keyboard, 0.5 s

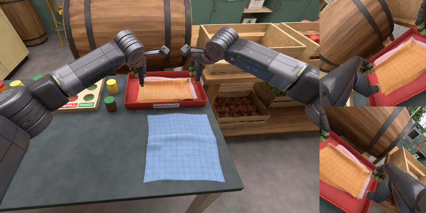R 148 404 548, -3 100 0, -13 -1 99, 41, tips 14 19 124, 21 75 125, 4 75 125, -13 76 122, -28 78 110. L -70 405 530, 2 100 1, 4 1 -100, 41, tips 15 -19 124, 21 -75 125, 4 -75 125, -12 -75 122, -28 -78 109. Base. Head -3 42. Camera 511, 0 73 68, 100 0 0

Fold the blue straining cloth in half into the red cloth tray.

R> d19 r1 s91 e2 L> d22 r1 s87 e2
